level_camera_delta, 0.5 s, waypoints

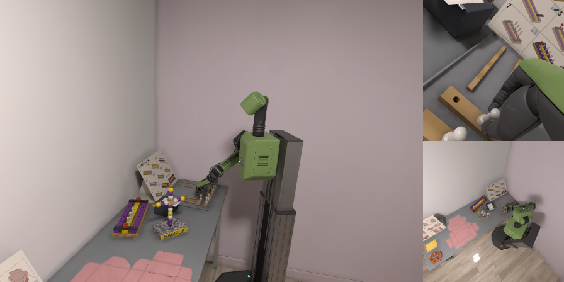R -21 847 1627, 1 100 6, -99 0 11, 5, tips 15 33 124, 15 62 125, 6 43 74, -10 41 66. Base. Camera 895, 2 26 96, 100 -6 0

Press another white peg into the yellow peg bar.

R499504499500500500495t500507500i501494500m500500499r500500500 B500500500
